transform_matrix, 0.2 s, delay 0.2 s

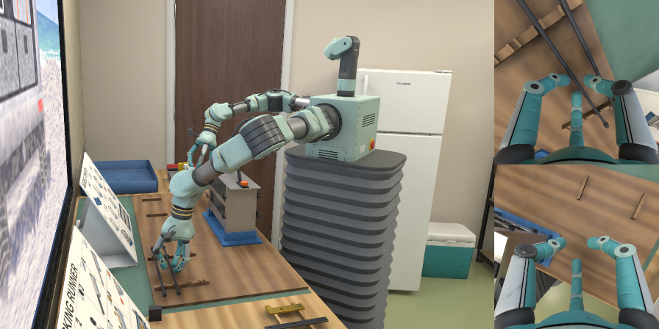R 576 132 183, 0 50 -87, 64 -66 -38, 38, tips 0 -27 146, 23 14 146, -24 14 146. L 279 630 32, 11 13 -99, 63 76 17, 25, tips 0 21 146, 18 -11 147, -17 -10 147. Base. Camera -476 1491 611, 50 -83 -23, -85 -52 4
right matrix: 0.767 0.641 -0.003 0.576 0.557 -0.664 0.499 0.132 0.318 -0.385 -0.867 0.183; gripper: 0.038; thumb: 0.000 -0.027 0.146; index: 0.023 0.014 0.146; middle: -0.024 0.014 0.146
left matrix: -0.767 0.632 0.111 0.279 0.642 0.756 0.129 0.630 -0.002 0.170 -0.985 0.032; gripper: 0.025; thumb: 0.000 0.021 0.146; index: 0.018 -0.011 0.147; middle: -0.017 -0.010 0.147
base: 0.000 0.000 0.000

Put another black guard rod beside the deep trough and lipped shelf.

right matrix: 0.768 0.641 -0.003 0.576 0.557 -0.664 0.499 0.132 0.318 -0.384 -0.867 0.183; thumb: 0.000 -0.026 0.146; middle: -0.024 0.015 0.146
left matrix: -0.767 0.631 0.111 0.279 0.641 0.756 0.130 0.630 -0.002 0.171 -0.985 0.031; gripper: 0.015; thumb: 0.000 0.016 0.146; index: 0.014 -0.008 0.147; middle: -0.014 -0.008 0.147
